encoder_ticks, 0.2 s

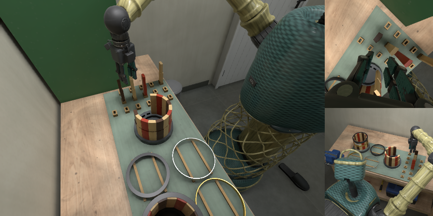R joints 132 15 46 88 135 68 97, 793 -15 211, 0 0 -100, -76 -65 0, 37. Torso joints 590. Base. Camera 691 562 653, -6 -65 -76, -100 8 1
3548,2220,2567,3051,3585,2819,3146,37,590,0,0,2048

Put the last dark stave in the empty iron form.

3540,2208,2519,2994,3619,2816,3285,37,590,0,0,2048
